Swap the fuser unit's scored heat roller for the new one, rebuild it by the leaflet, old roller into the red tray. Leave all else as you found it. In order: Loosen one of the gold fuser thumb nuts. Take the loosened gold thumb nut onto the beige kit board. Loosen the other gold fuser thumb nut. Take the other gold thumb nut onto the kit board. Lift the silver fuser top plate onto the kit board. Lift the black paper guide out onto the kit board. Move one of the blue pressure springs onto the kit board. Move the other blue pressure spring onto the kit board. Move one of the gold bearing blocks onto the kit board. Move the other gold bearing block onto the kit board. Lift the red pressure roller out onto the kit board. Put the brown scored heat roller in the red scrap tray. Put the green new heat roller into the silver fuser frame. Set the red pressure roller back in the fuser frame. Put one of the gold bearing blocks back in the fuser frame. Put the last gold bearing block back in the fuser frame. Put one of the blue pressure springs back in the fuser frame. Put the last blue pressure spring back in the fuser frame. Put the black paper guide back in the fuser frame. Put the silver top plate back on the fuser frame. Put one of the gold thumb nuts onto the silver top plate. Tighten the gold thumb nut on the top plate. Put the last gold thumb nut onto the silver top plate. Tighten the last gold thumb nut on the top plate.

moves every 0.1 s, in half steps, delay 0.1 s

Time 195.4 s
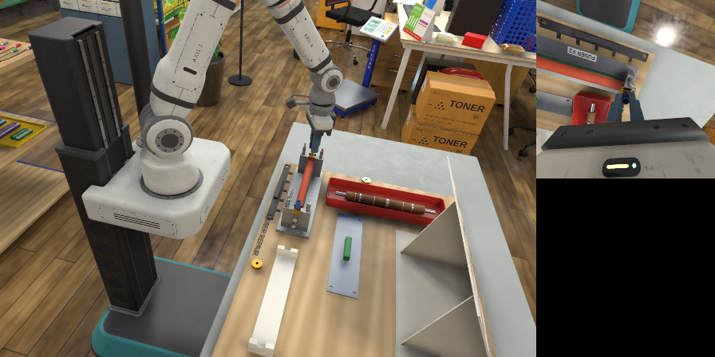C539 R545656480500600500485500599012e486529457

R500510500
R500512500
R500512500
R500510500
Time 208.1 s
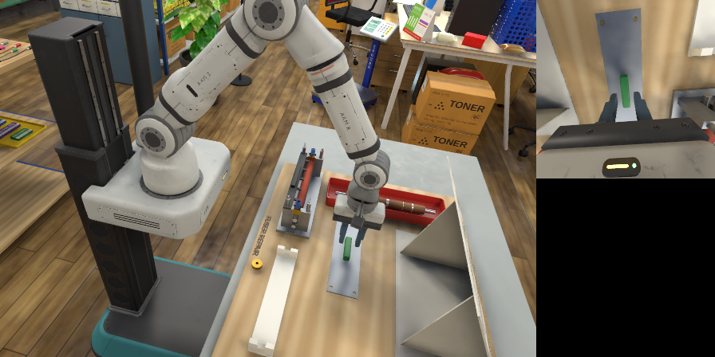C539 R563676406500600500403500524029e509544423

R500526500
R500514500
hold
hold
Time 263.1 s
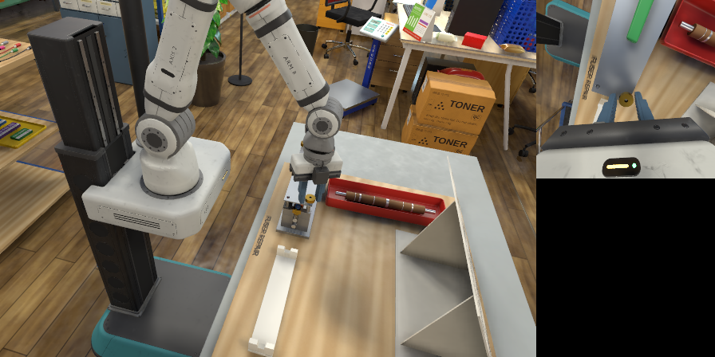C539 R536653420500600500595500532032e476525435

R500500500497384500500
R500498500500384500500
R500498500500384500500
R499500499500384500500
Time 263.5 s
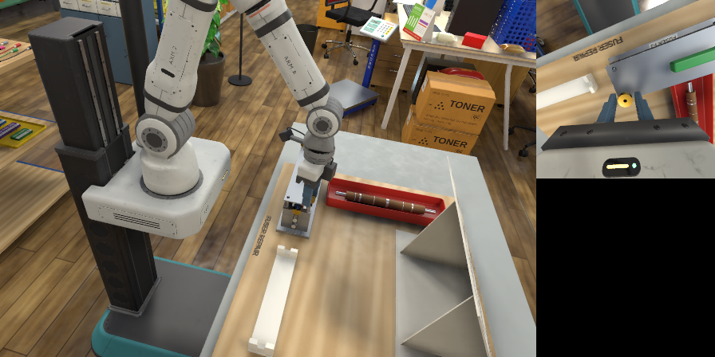C539 R536653420500600500529500596032e476525435

R500500500497382500500
R500500500497382500500
R500500500499382501500
R500500500500384500500
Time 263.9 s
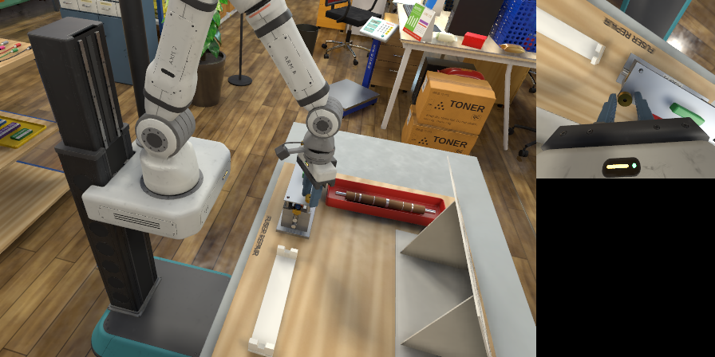C539 R536653420500600500456500590032e476525436

R500500500500384500500
R500500500499384499500
R500500500497384500500
R500500500499384501500
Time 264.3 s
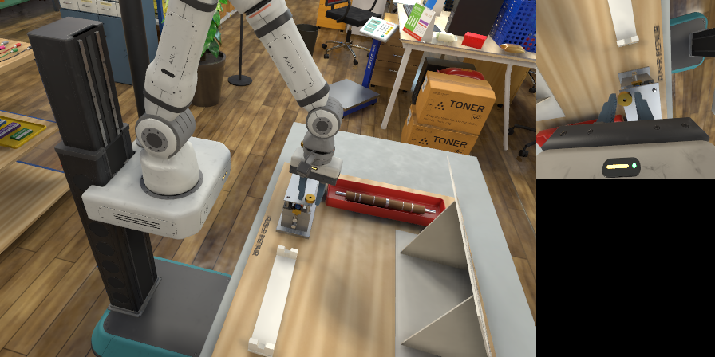C539 R536653420500600500401500517032e476525435

R500498500500382500500
R500498500500382500500
R499500499499390499483
R500500500499430499500
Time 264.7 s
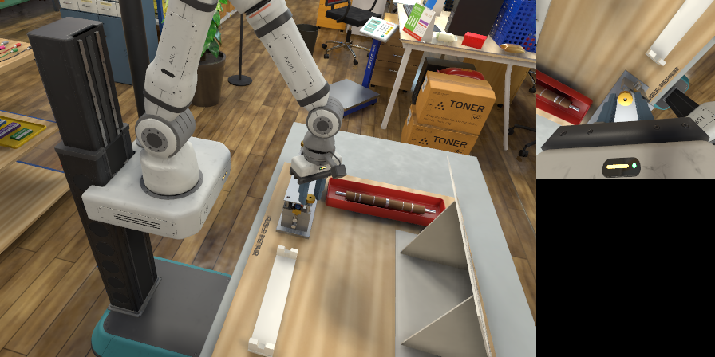C539 R536653420500600500421500439029e476525435

R500500500500474500500
hold
R499498501500508500500
R499498501500548500500
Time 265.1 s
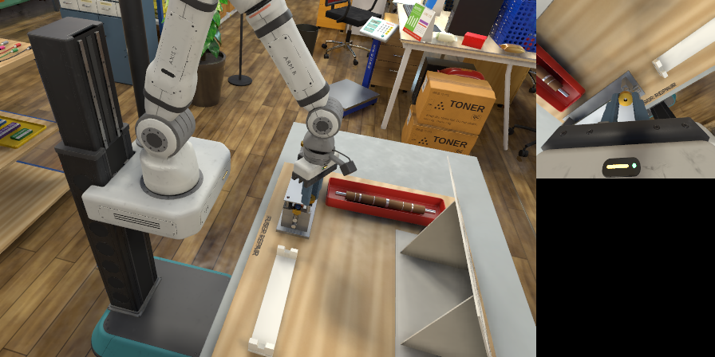C539 R536653420500600500428500431023e476525435

R499498501501590501500
R499500501501612501500
R499500501501616499490
R497500500501618499500
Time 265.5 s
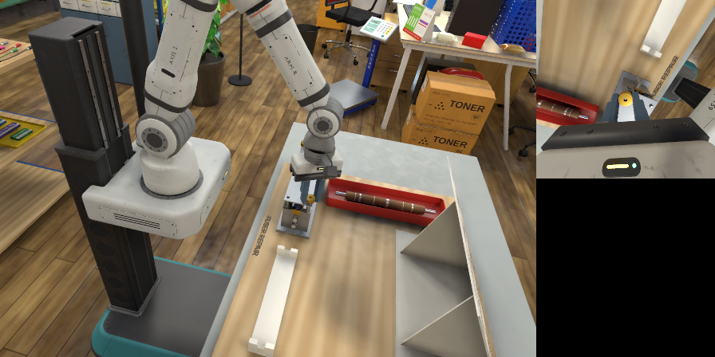C539 R536653420500600499400500496023e476525436

R497500500503618500500
R497498500503618500500
R497498500503616500500
R497498500501616501500
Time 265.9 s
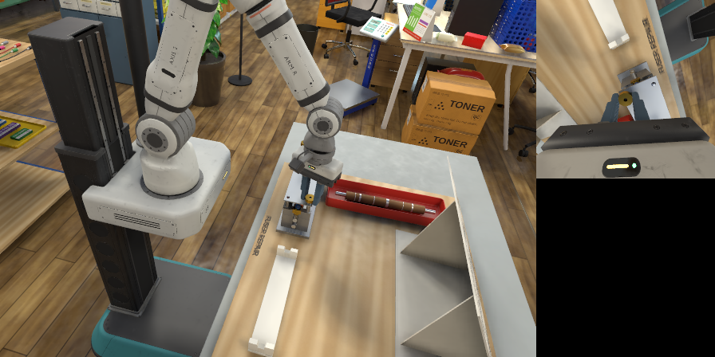C539 R537653420500600500431500573023e476525435

R497500500501618501500
R496500502503618500500
R496500502503616500500
R496500502503616500500
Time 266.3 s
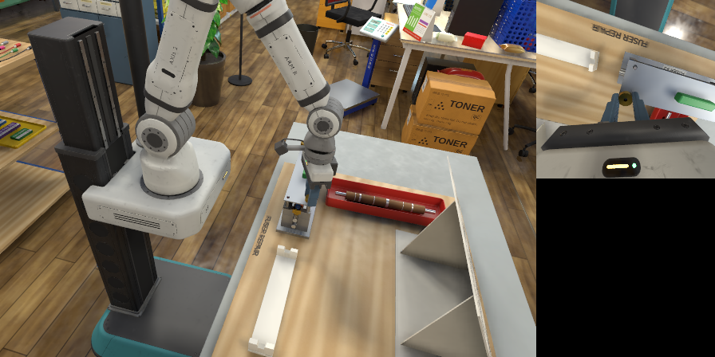C539 R537653420500600499509501600023e476525435

R496500502503618500500
R496500502503618500500
R497500503503616500500
R497500503503616500500
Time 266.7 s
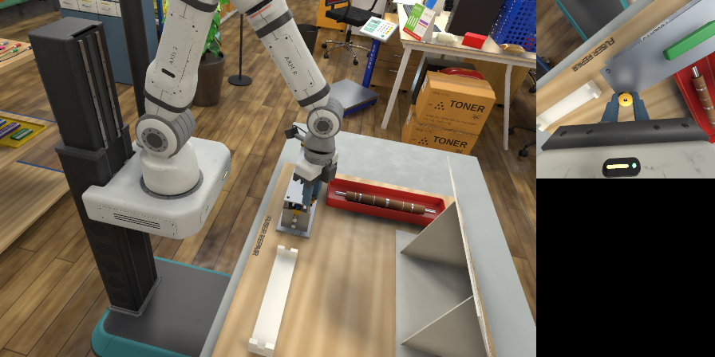C539 R537653419500600499580501560023e476525435

R497500503503618500500
R497500503504618498500
R497500503503616497500
R497500503501616499500
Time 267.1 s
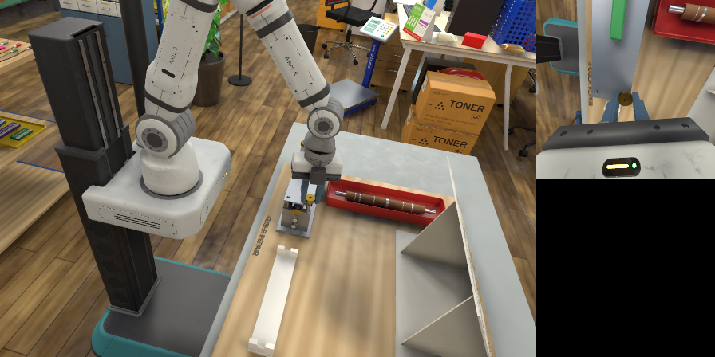C539 R536653419500600500599500490023e476525435

R497500503501618499500
R499500504501618499500
R499500504501618499500
R500500503501616499500
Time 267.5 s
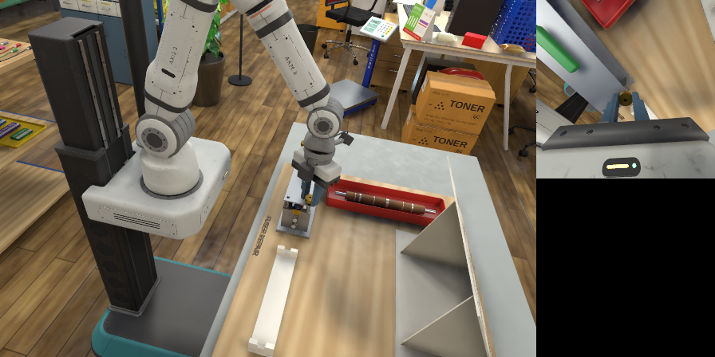C539 R536653419499600499558500419023e476525435

R500498503501608499500
R500498503501570499500
R499498501501528499500
hold
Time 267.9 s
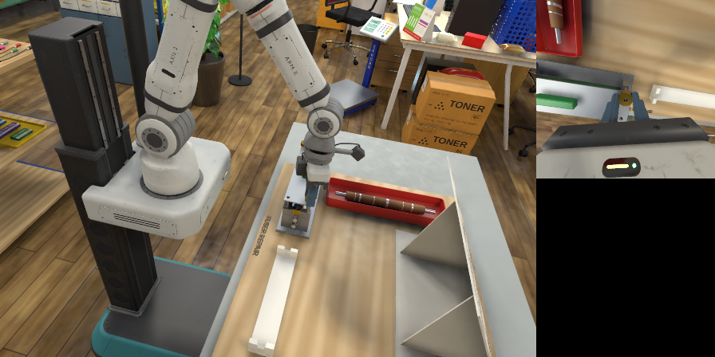C539 R536653420499600499499499400023e476525435

hold
R499498501501500499510
R499498501501500499509
hold
hold
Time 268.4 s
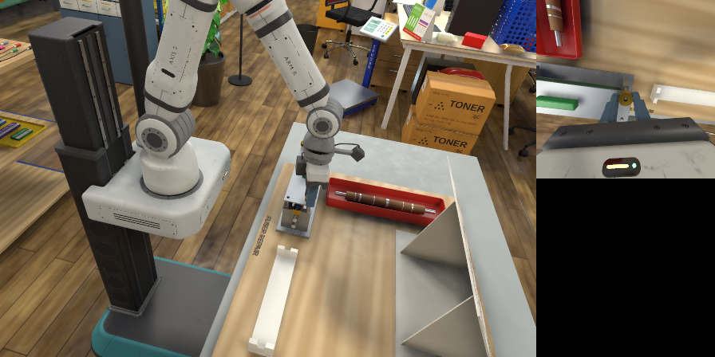C539 R536653420500600500499500400033e476525435

R500500500500474500500
R500500500500428500500
R501500501500396500500
R501500499499384501500
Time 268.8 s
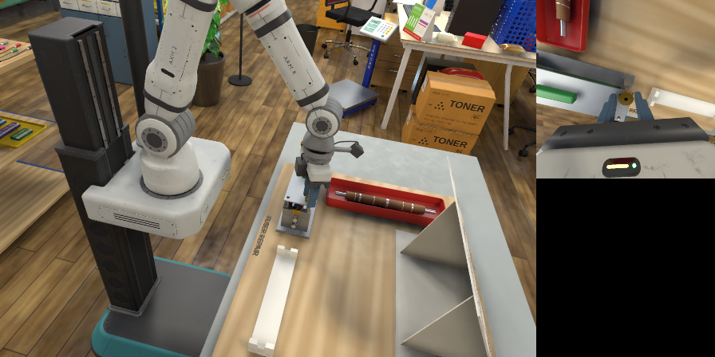C539 R536653420500600500521500402032e476525435

R500500500497382500500
R500500500500384500500
R500500500500384500500
R500500500500384500500
